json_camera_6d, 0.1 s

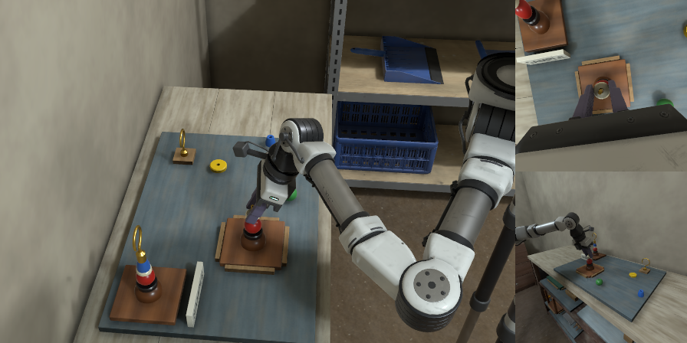R -11 82 1258, -40 66 64, 2 -69 73, 28. Base. Camera 1045, -1 -73 -68
{"arm": {"position": [-0.011, 0.082, 1.258], "rotation": [-0.914, -0.309, -0.262, 0.023, -0.687, 0.727], "gripper": 0.028}, "base": [0.000, 0.000, 0.000]}

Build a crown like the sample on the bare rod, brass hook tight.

{"arm": {"position": [-0.011, 0.089, 1.263], "rotation": [-0.914, -0.310, -0.263, 0.023, -0.686, 0.727], "gripper": 0.000}, "base": [0.000, 0.000, 0.000]}
